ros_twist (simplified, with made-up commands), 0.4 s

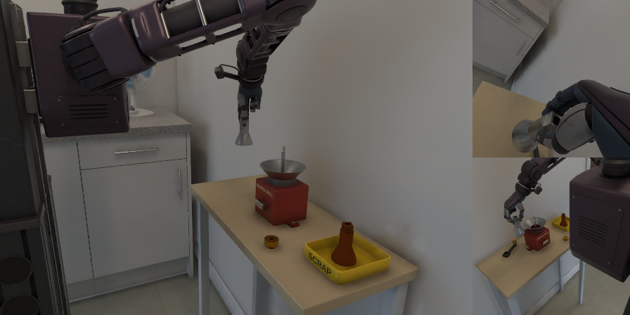R 429 32 232, 1 0 -100, 39 92 0, 17, tips 13 25 104, 20 54 105, 4 55 105, -8 34 48, -18 34 44. Base. Camera 42 -771 386, 40 87 -28, 91 -41 1

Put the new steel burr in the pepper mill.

twist: {linear: {x: 0.077, y: -0.209, z: 0.082}, angular: {x: 0.01, y: 0.01, z: 0.37}}
gripper: {position: 0.002}
thumb: {thumb_x: 0.000, thumb_y: 0.000, thumb_z: 0.000}
index: {index_x: 0.000, index_y: 0.000, index_z: 0.000}
middle: {middle_x: 0.000, middle_y: -0.003, middle_z: -0.002}
ring: {ring_x: -0.002, ring_y: 0.002, ring_z: -0.002}
little: {little_x: -0.001, little_y: 0.002, little_z: -0.003}
cmd_vel: {linear: {x: 0.000, y: 0.000}, angular: {z: 0.000}}
